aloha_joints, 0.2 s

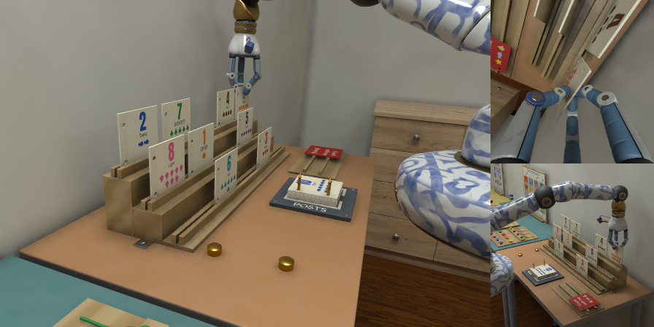R joints 25 59 11 39 -10 82 -18, 652 -232 189, 2 0 -100, 100 0 2, 6, tips 0 -12 147, 9 5 147, -10 6 147. Torso joints 499. Base. Camera 277 701 301, 34 -89 -31, -93 -37 5
[0.441, 1.026, 0.200, 0.673, -0.166, 1.436, -0.317, 0.05, 0.000, -0.012, 0.147, 0.009, 0.005, 0.147, -0.010, 0.006, 0.147, 0.499, 0.000, 0.000, 0.000]

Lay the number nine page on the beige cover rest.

[0.441, 1.027, 0.200, 0.668, -0.166, 1.440, -0.317, 0.00, 0.000, -0.011, 0.147, 0.007, 0.003, 0.147, -0.005, 0.003, 0.146, 0.499, 0.000, 0.000, 0.000]
